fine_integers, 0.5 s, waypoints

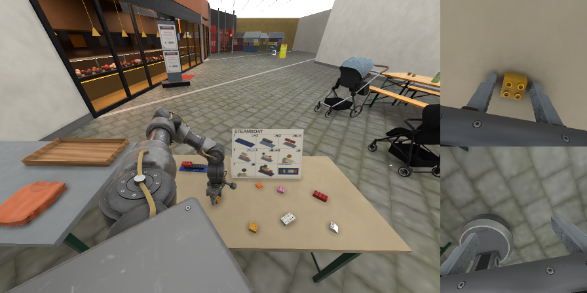R 487 -399 162, 0 0 -100, 0 -100 0, 110. L 341 470 18, 0 -1 -100, -90 -43 0, 52. Base. Head 56 36. Camera 98 73 694, 45 67 -59, 83 -55 0
48655,-39894,16205,-31412,2,5,11000,34051,47009,1847,26529,-16753,49,5202,0,0,0,9856,6291

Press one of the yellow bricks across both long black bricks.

48656,-39878,16204,-31413,1,5,11000,34033,47064,1947,26597,-16801,44,2202,-6,0,-5,9854,6291
